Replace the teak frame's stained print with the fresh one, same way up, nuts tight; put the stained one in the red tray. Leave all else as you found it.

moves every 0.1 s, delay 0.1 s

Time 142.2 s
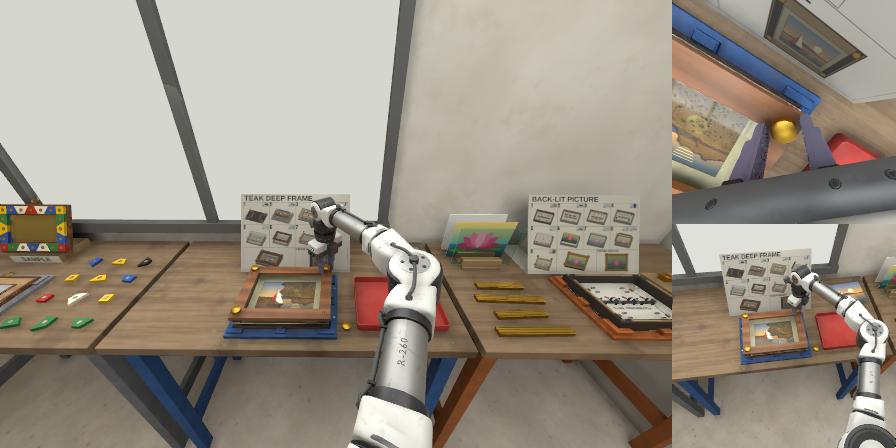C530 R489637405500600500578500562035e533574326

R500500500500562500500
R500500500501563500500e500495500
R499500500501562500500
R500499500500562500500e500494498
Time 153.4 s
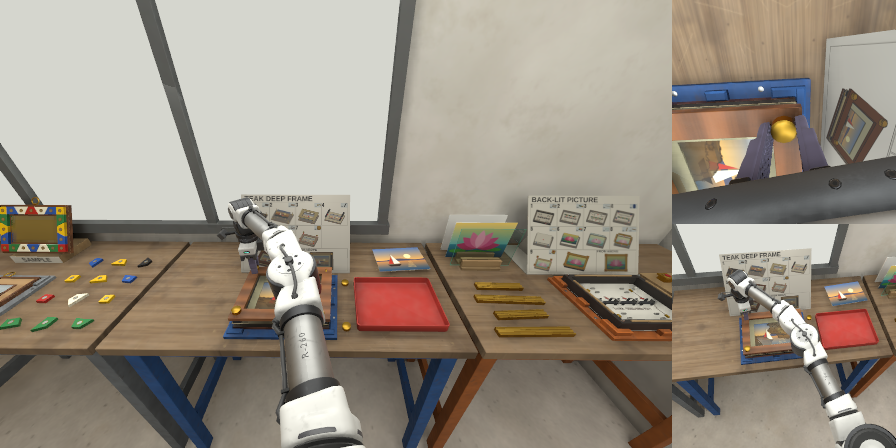C530 R427638405500600500463500593026e479578331

R499500500500441500500
R499500500500441500500
R499500500500440500500
R499500500500440500500e500500500
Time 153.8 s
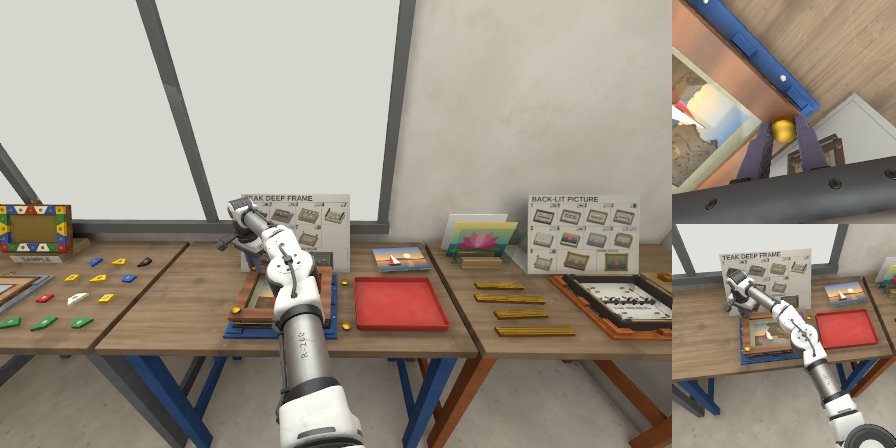C530 R427637406500600500410500544026e479578331

R500500500500440500500
R500500500500444500510
R500500500500464500509
hold
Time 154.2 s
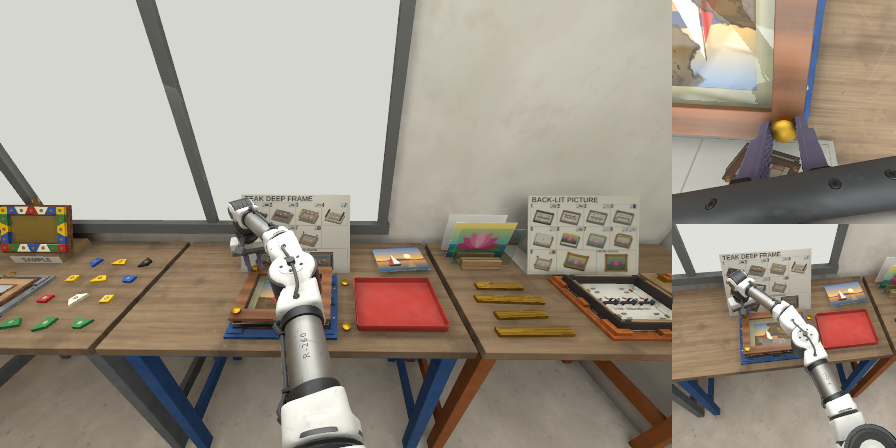C530 R427638406500600500407500463026e479579331

hold
hold
hold
hold
hold
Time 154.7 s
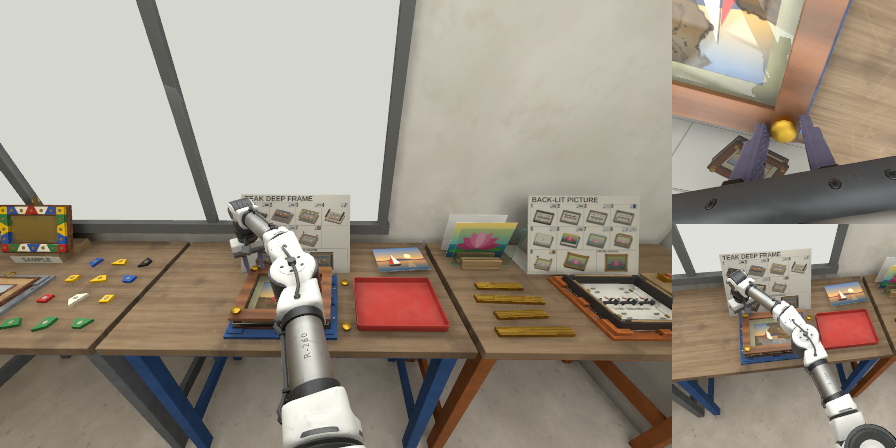C530 R427638406500600500412500453035e479579331

R500500500500525500500e498496500
R500500500500549500500
R500499500500561500500
R500500500500563500500
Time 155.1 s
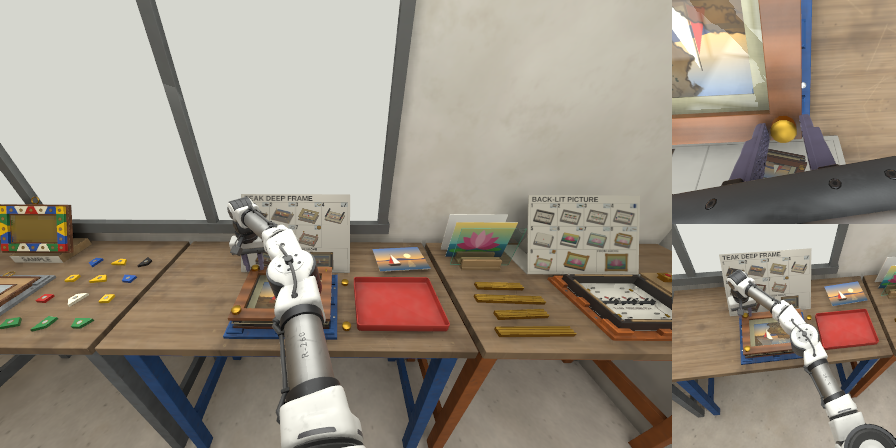C530 R427637406500600500400500494035e479578331

R500501500500564500500e498498500
R500500500500563500500
R500499500500563500500
R500500500500563500500
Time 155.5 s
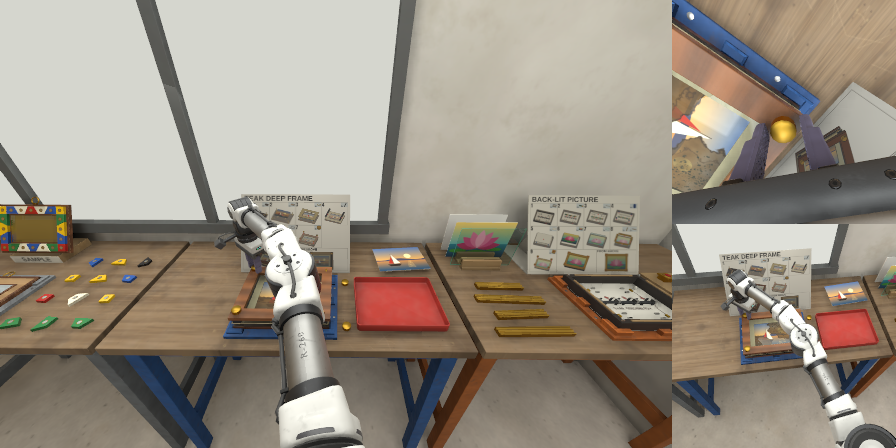C530 R427637406500600500433500574035e478578331

R500501500500563500500e501499499
R500500500500563500500
R500499500500564500500
R500500499500564500500e500497500
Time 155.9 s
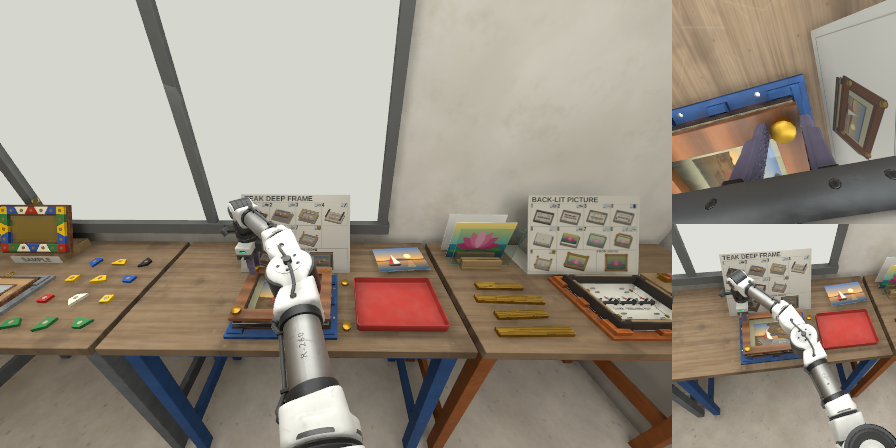C530 R427638406500600500516500599035e478578331

R500501500500563500500
R500500500500563500500
R500500500500563500500
R500500500500563500500e501497499
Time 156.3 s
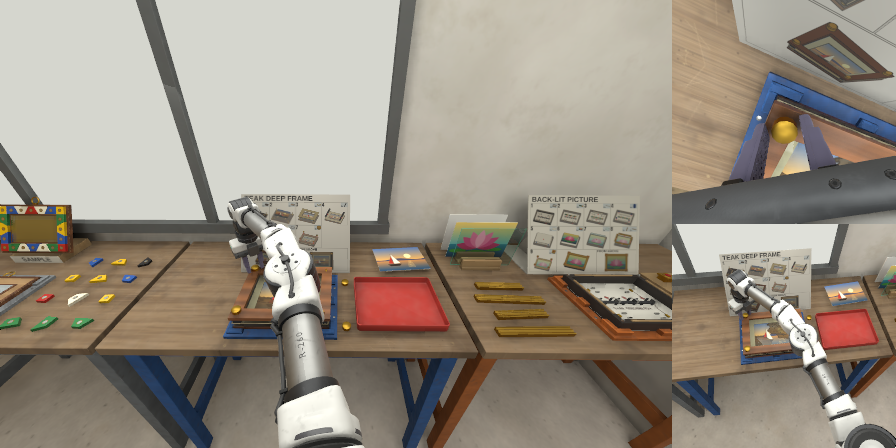C530 R427638405500600500587500549035e478577331

R500500500500564500500
R500499500500564500500
R500500500500563500500
R500500500501563500500e502497501
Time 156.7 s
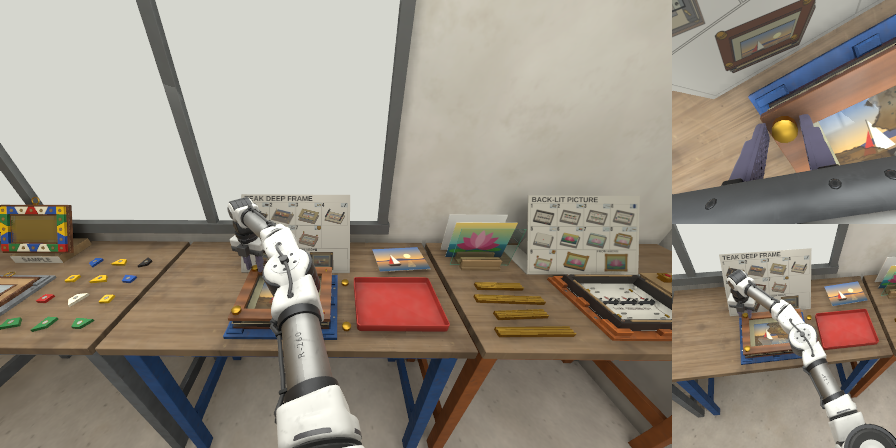C530 R427638406500600500592500462035e478577331

R500500500501563500500
R500499500500559500486
R500500500500539501500
R500501500500516500500
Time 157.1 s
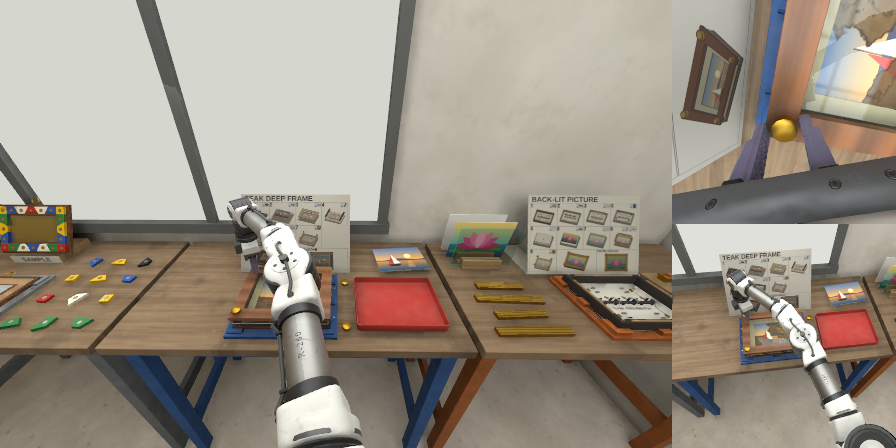C530 R427637406500600500533500406035e478576331

hold
hold
hold
hold
hold
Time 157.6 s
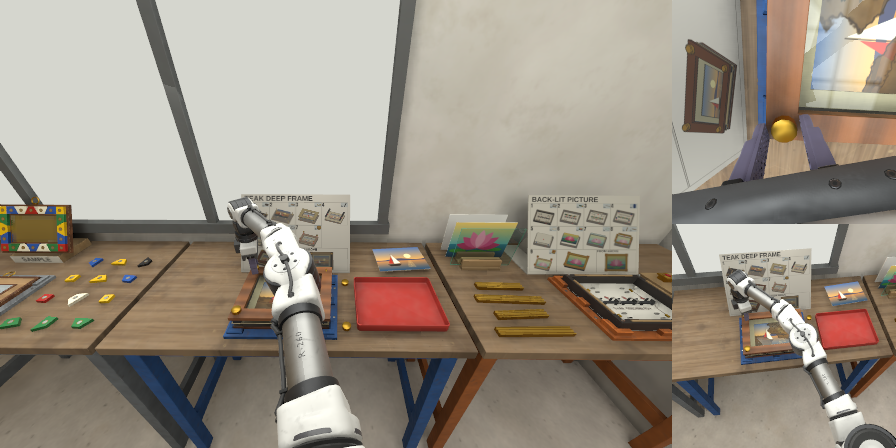C530 R427638405500600500527500404035e478577331

hold
hold
R500500500500496500500
R500500500500475500500
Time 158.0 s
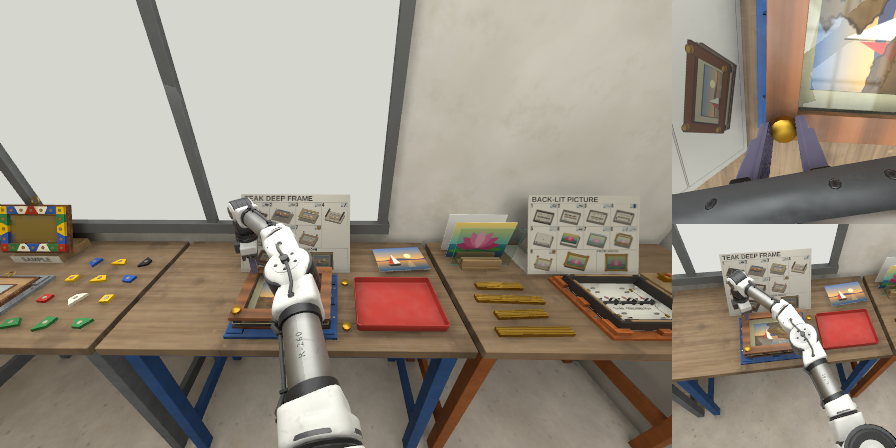C530 R427638405500600500527500404026e478577331

R500500500500452500500e501499500
R500500501500440500500
R500500501500437500500
R500500501500437500500e500501500
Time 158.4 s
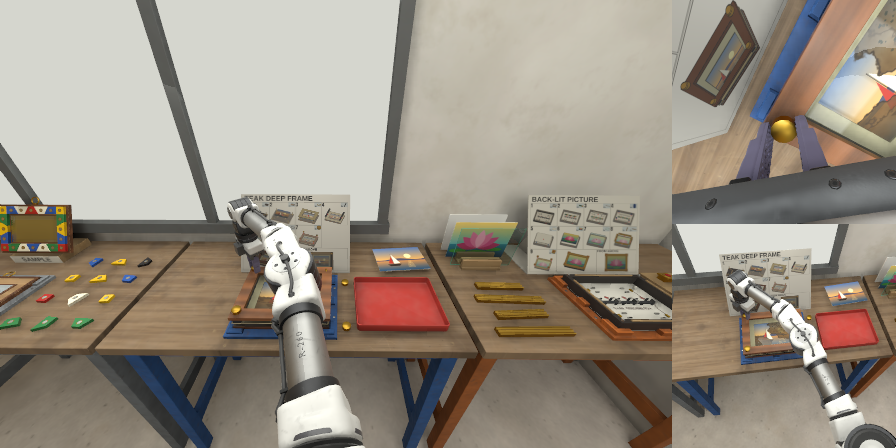C530 R427638405500600500581500441026e478577331

R500500501500437500500
R500500501500437500500
R500500501500436500500e499500500
R499500501500436500500
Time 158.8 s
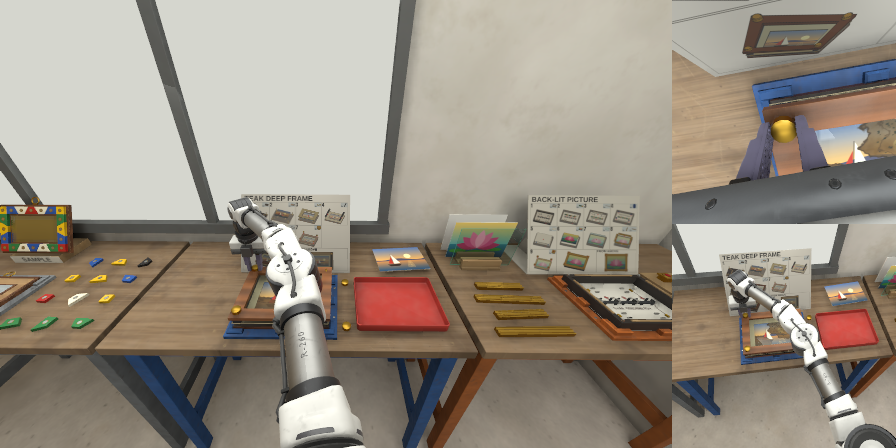C530 R427638405500600500599500515026e479578331

R499500501500437500500
R499500501500437500500
R499500501500436500500e499499499
R499500501500436500500
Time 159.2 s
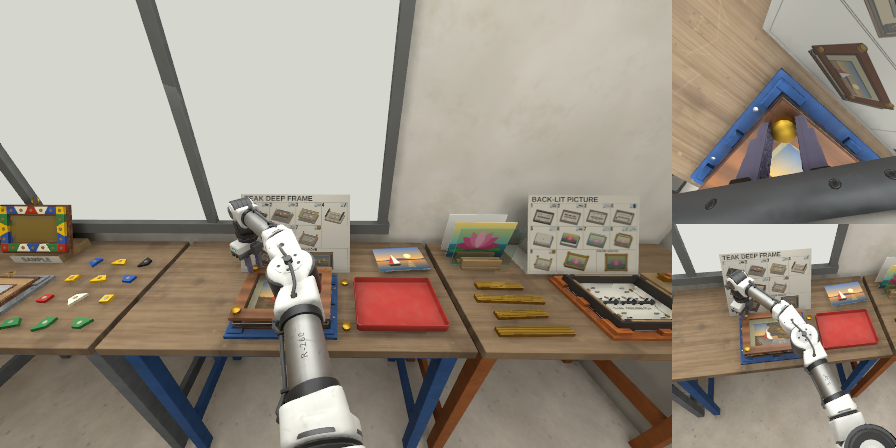C530 R427638405500600500539500592026e479578331

R499500500500437500500
R499500500500437500500
R499500500500437500500e501500500
R499500500500436500500
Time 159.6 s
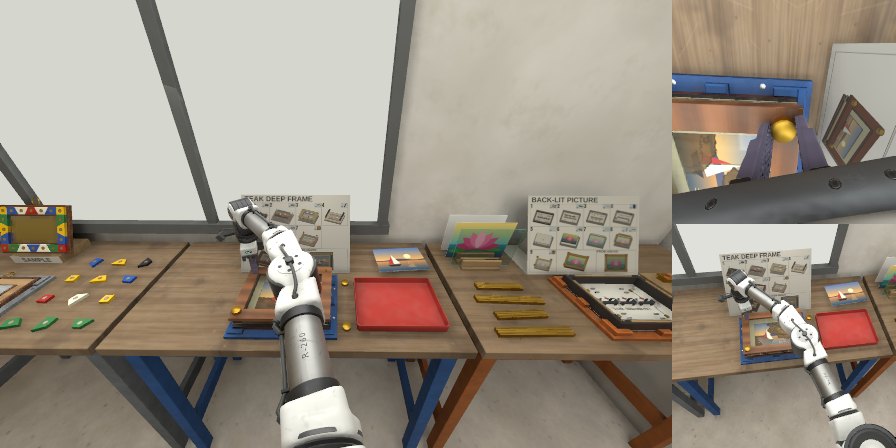C530 R427638405501600500463500593026e479579331

R499500500499436500500
R499500500499437500500e499499500
R499500500500437500500
R499500500500436500500
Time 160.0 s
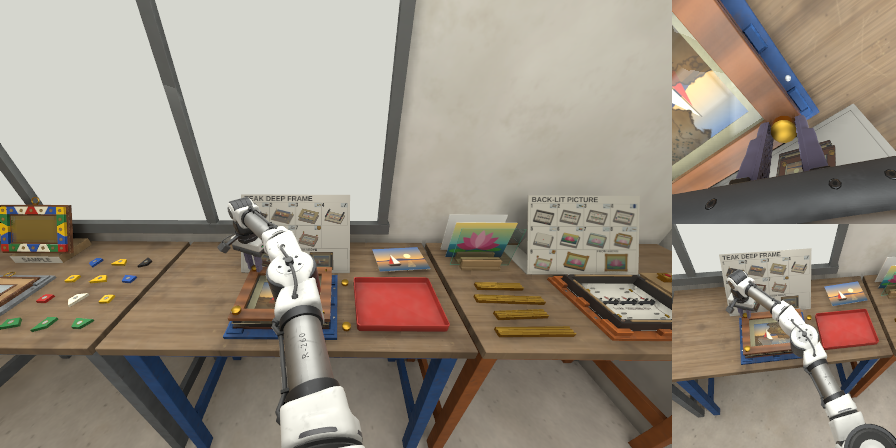C530 R427638406500600500404500529026e478579331

R500500500500441500510
R500500500500462500509
hold
hold
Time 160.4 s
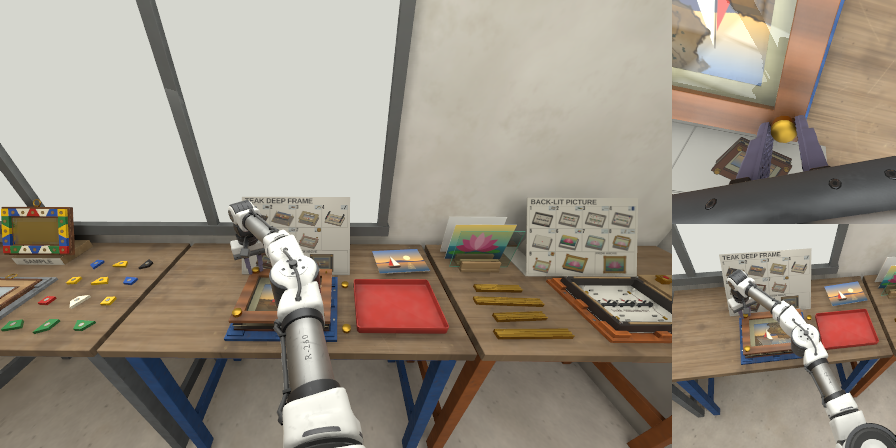C530 R427640406500600500411500454026e479581331

hold
hold
hold
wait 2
R500500500500524500500
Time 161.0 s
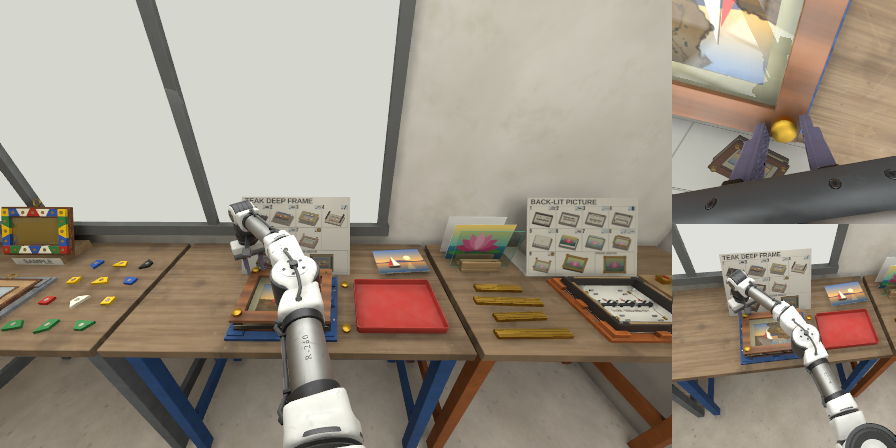C530 R427640406500600500412500453035e479581331

R500500500500549500500
R500500500500562500500
R500500500500563500500
R500500500500563500500
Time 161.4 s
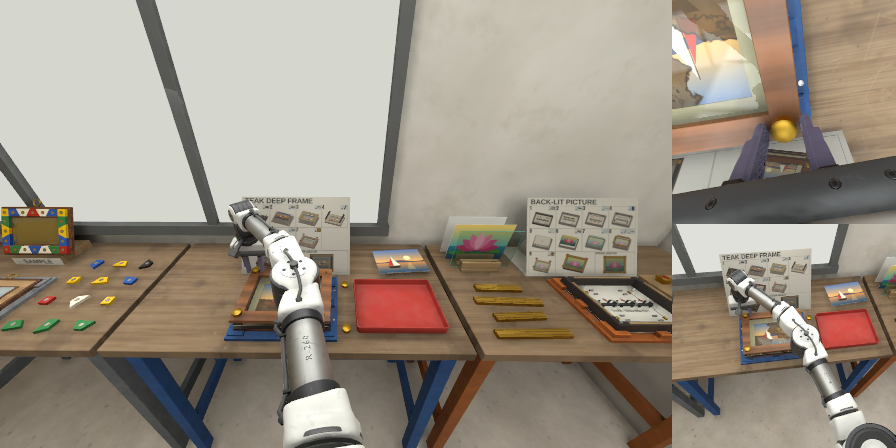C530 R427640406500600500400500506035e479582331

R500500500500563500500
R500500499500563500500
R500500499500563500500
R500500500500563500500
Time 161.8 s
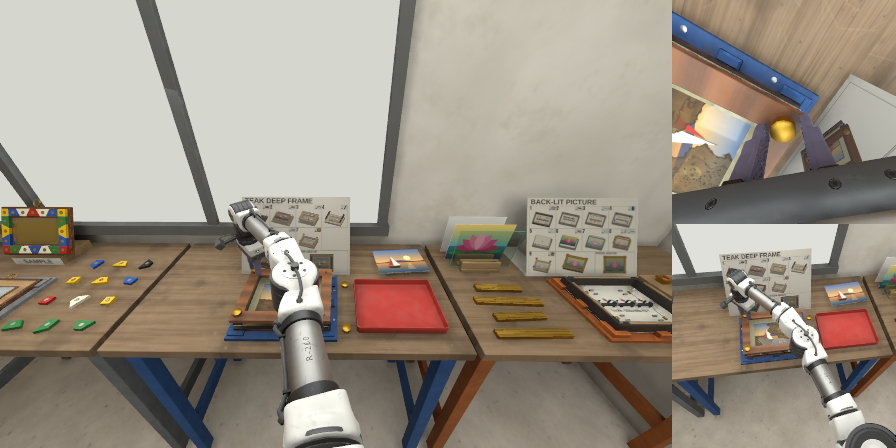C530 R427640406500600500442500581035e479583331

R500500501500564500500
R500500500500564500500
R500500500500563500500
R500500500500563500500
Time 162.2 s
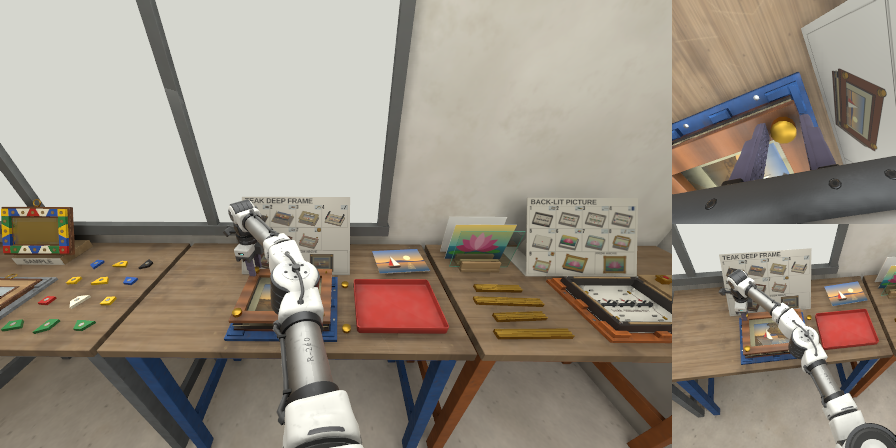C530 R427640406500600500528500596035e478584331

R500500500500563500500
R500500500500563500500e504488501
R500500500500563500500
R501499500500564500500
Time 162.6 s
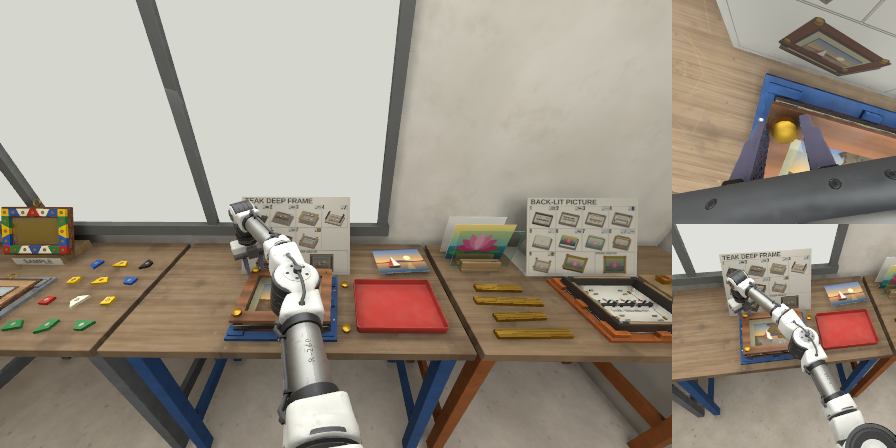C530 R427640405500600500592500539035e478584331

R499501499500564500500
R500501500500563500500
R500500500500563500500
R501499500500563500500
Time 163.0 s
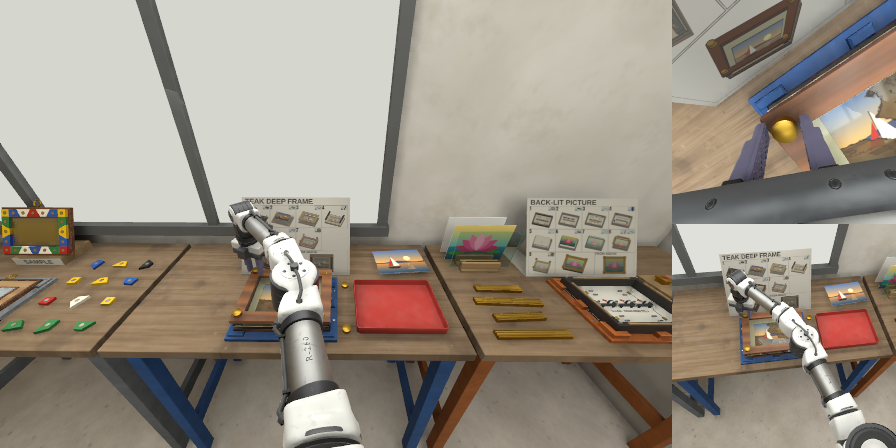C530 R427641405500600500588500452035e478583331

R500499500501559500486
R500500500501539500500
R500501500500516500500
hold
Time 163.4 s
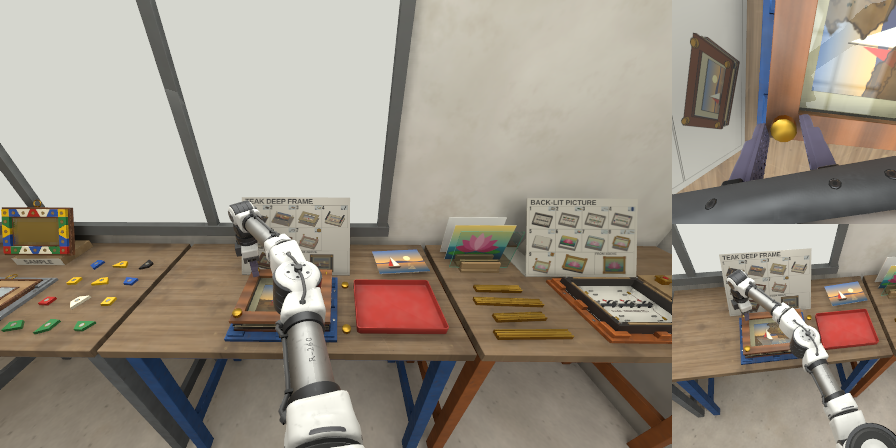C530 R427640405500600501530501405035e479584331

hold
hold
R500501500500496500500
R500500500500475500500
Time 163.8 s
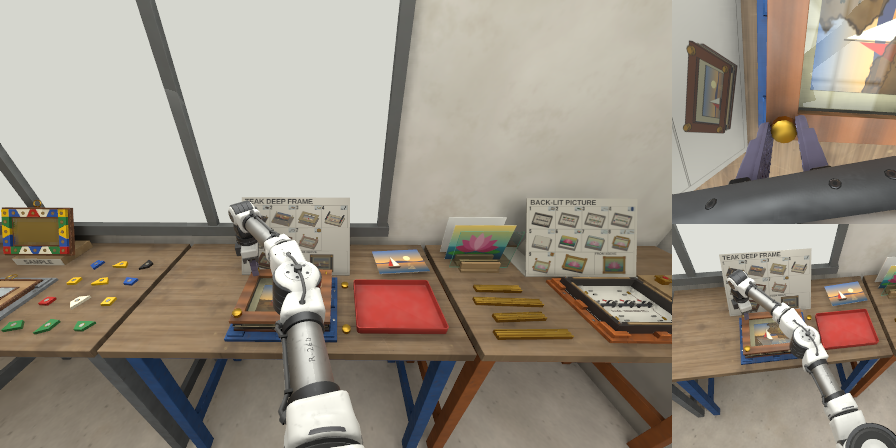C530 R427640406500600500528500404026e479584331

R499500500500452500500
R499500500500439500500
R499500500500437500500
R499500500500437500500
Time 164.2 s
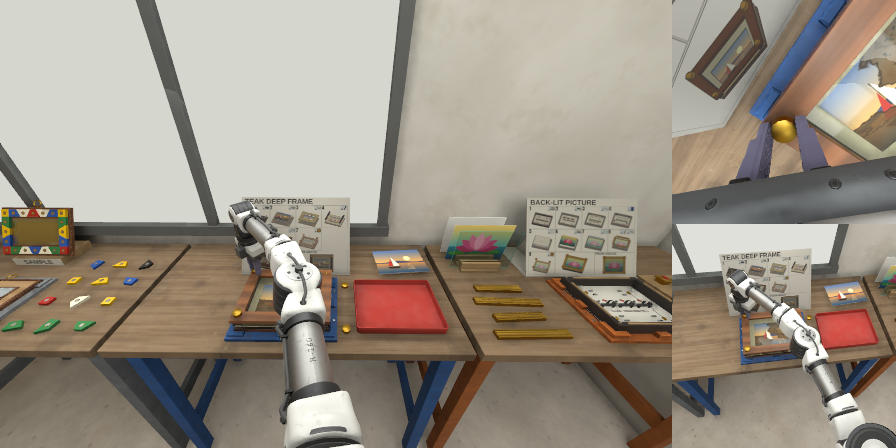C530 R427640406500600501581500442026e479585331

R500500500500437500500
R500500500500436500500
R500500500500436499500
R500500500500437499500
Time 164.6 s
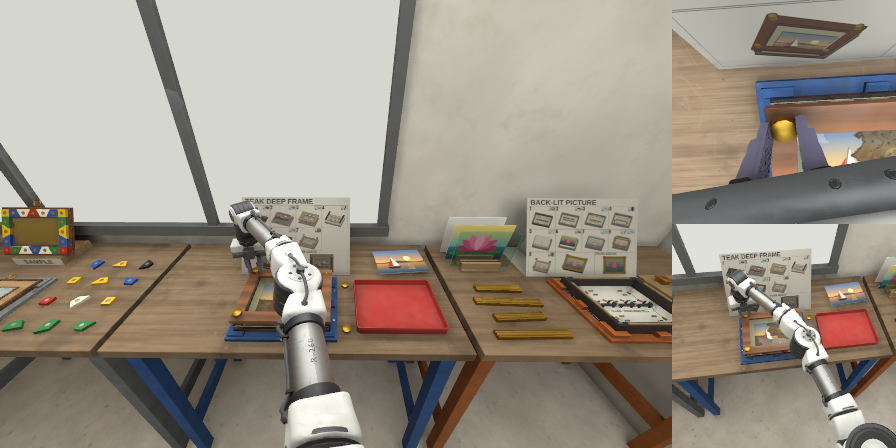C530 R427640406500600500596500527026e479585331

R499500500500437500500
R500500500500437500500
R500500500500436500500
R500500500500436500500
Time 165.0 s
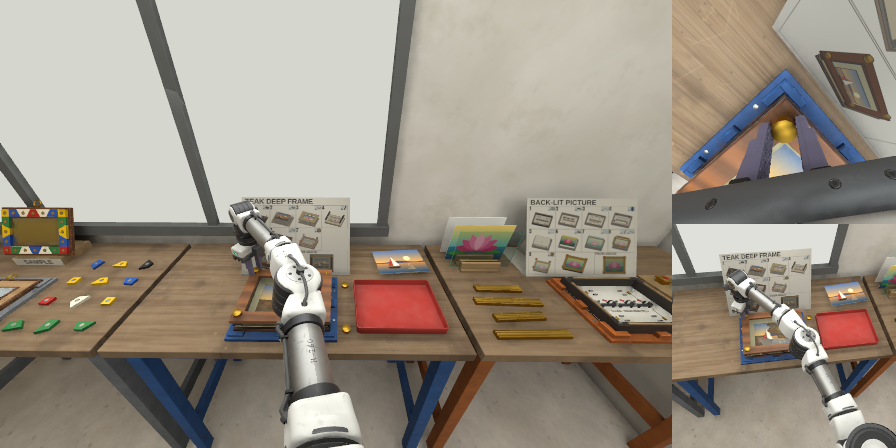C530 R427640406500600500539500592026e479586331

R500500500500437500500
R500500500500437500500
R500500500500437500500
R500500500500437500500
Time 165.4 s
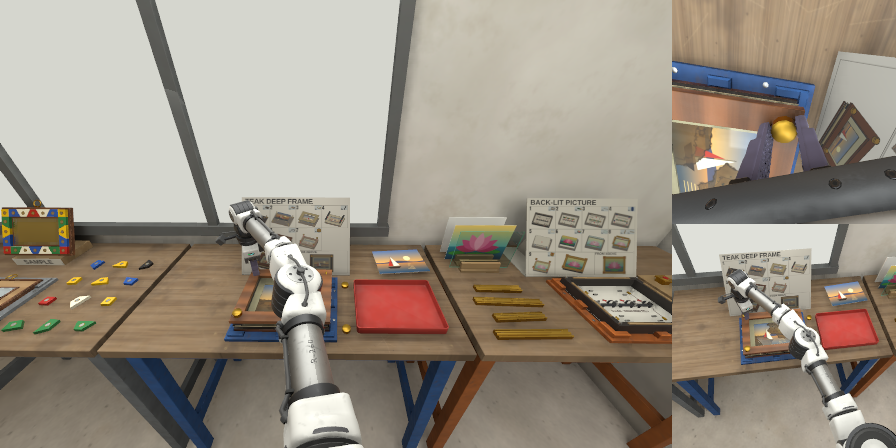C530 R427640406500600500453500588026e479586331

R500500500500436500500
R500500500500436500500
R500500500500437500500
R500500500500437500500e502488501
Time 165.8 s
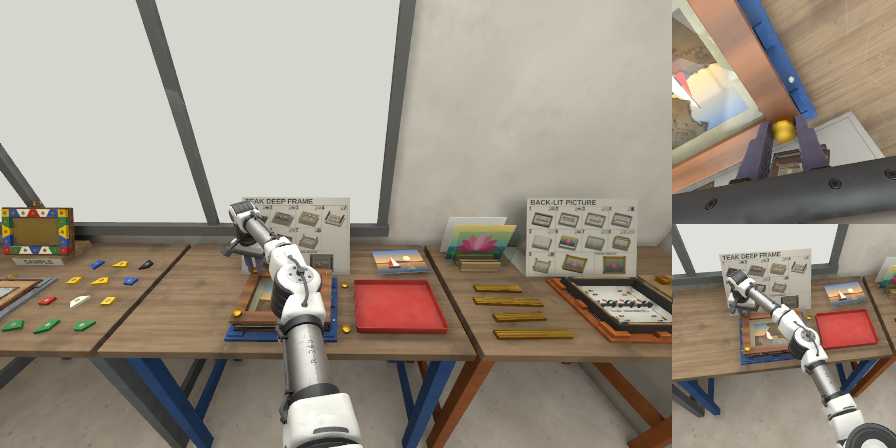C530 R427640406500600500402500518026e479586331

R500500500500441500510
R500500500500462500509
hold
hold
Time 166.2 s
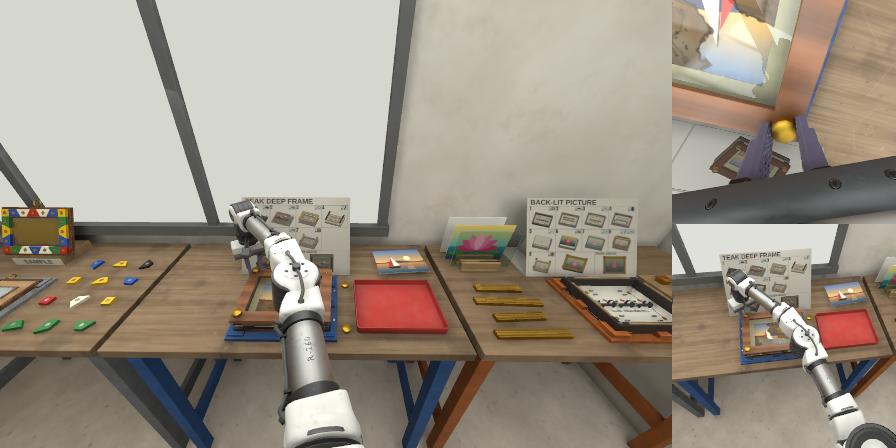C530 R427640405500600500412500453030e479583331

hold
hold
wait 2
R500500501500523500500
R500500501500547500500
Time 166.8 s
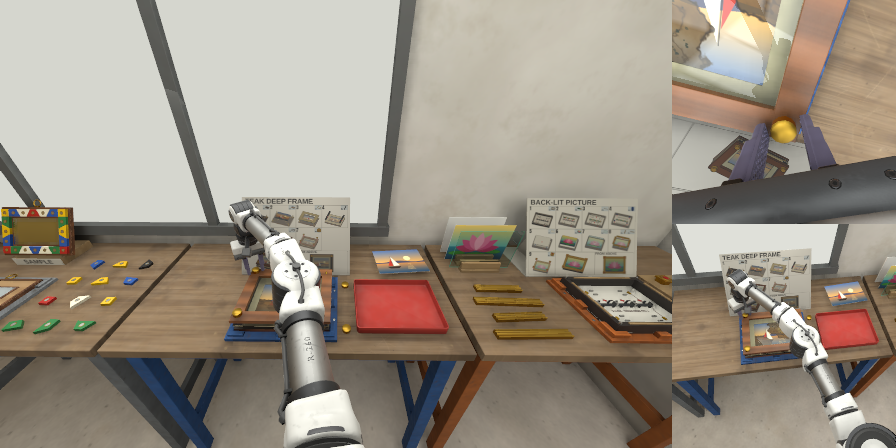C530 R427640405500600500411500455035e479584331

R500501500500559500500
R500501499500561500500
R500500500500561500500
R500500500500561500500
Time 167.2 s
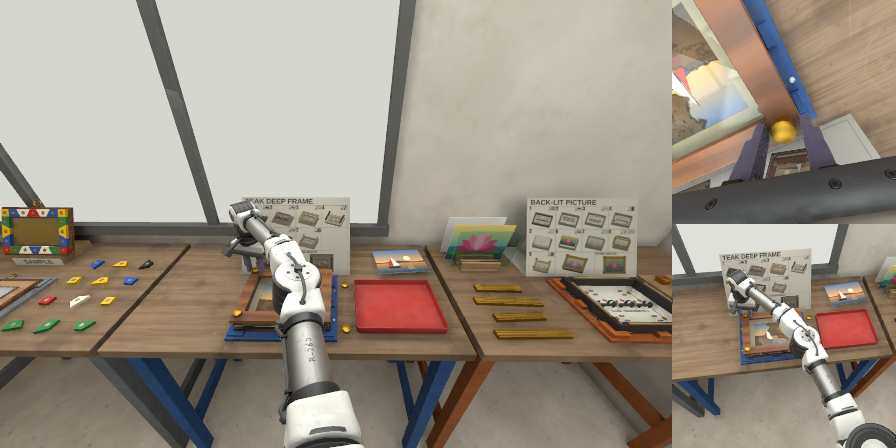C530 R427640406499600500411499545035e479585331

R500500500500561499500
R500500500500561499500e501488501
R499500500500561500500
R502499501500562500500
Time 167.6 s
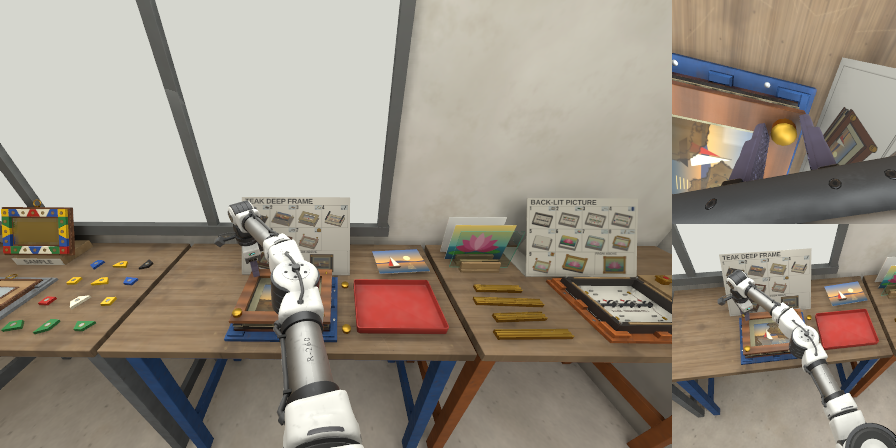C530 R427640405500600500466500594035e478584331

R500501499500561501500
R500500500500561500500
R500499500500561500500
R499499499500561500500
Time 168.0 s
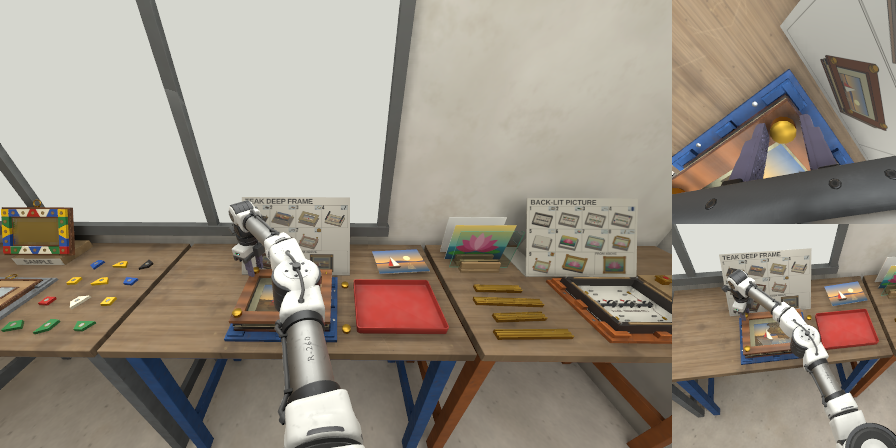C530 R427640406500600500550500587035e479583331

R500500500500561500500
R500501500500561500500
R500501500500561500500
R500500500500561500500
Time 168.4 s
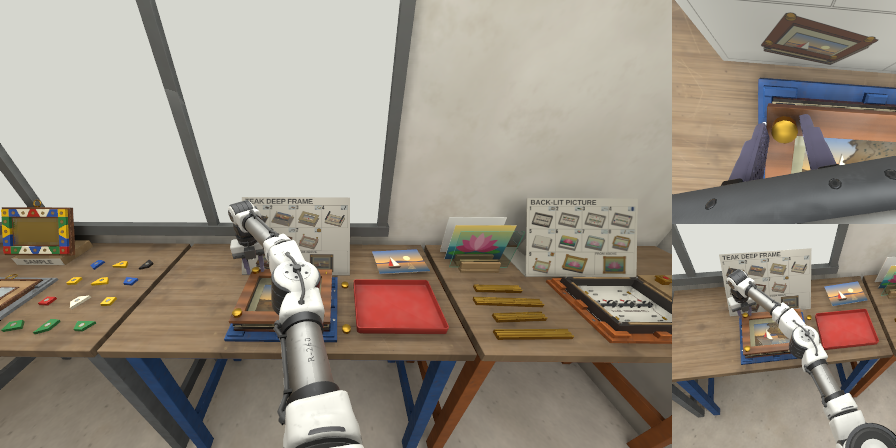C530 R427640406500600500598500518035e478584331

R501500500500561500500
R500500500500557500486e503489501
R500500500500537500500
R501498501501516500500
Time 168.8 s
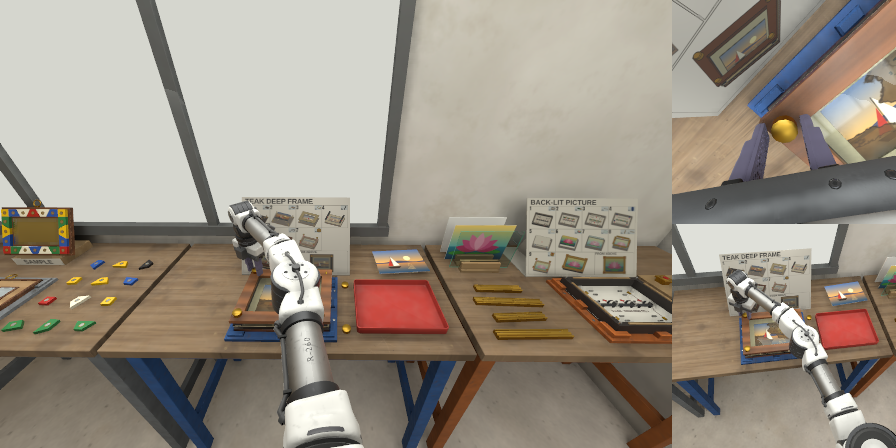C530 R427640405500600500581500441035e478584331

hold
hold
hold
R500500501500496500500
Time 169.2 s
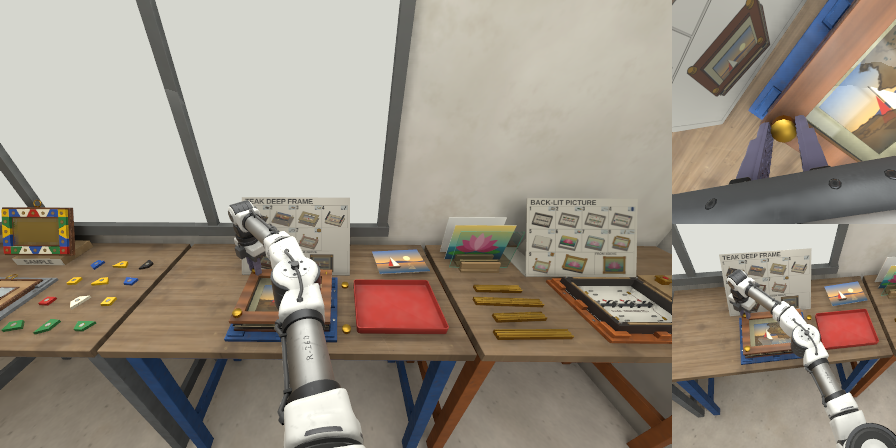C530 R427640405500600500577500436026e479582331

R500500501500476500500
R500500501500453500500
R500500501500441500500
R500500501500438500500
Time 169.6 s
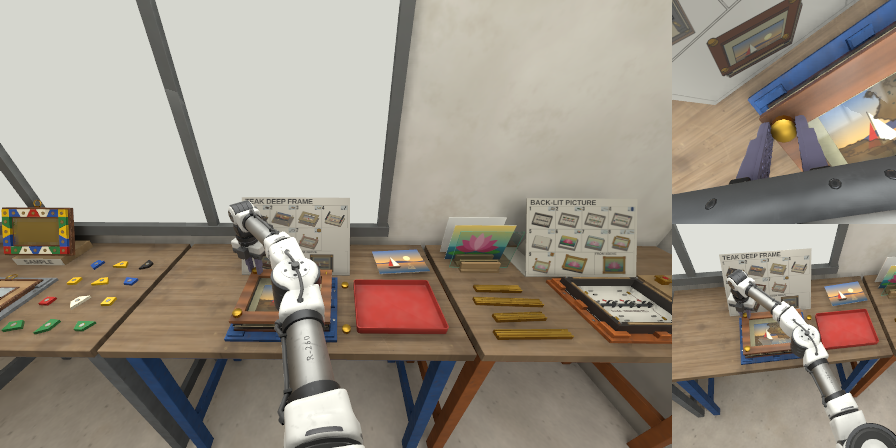C530 R427640405500600500596500474026e479583332

R500500501500438500500
R500500501500438500500
R499500501500438500500
R499500501500438500500
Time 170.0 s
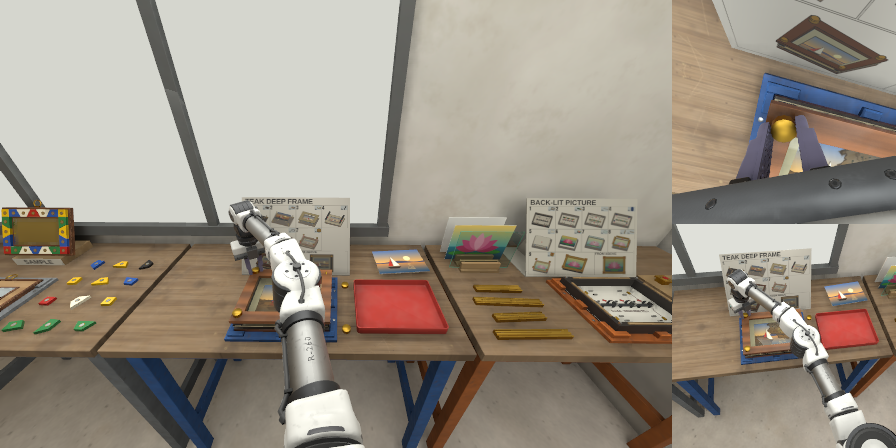C530 R427640405500600500583500556026e479584331

R499500501500438500500
R499500501500438500500
R499500500500438500500
R499500500500438501500
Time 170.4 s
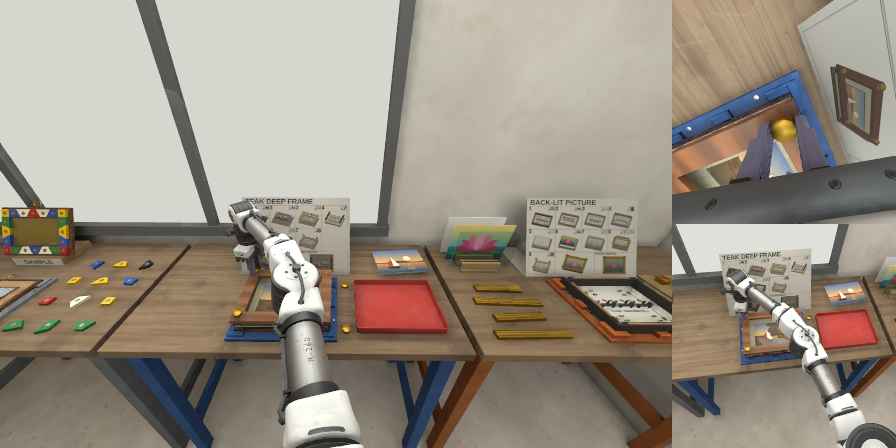C530 R427640406500600500511500599026e478584331

R499500500500438501500
R499500500500438500500
R499500500500439500500
R499500500500439500500
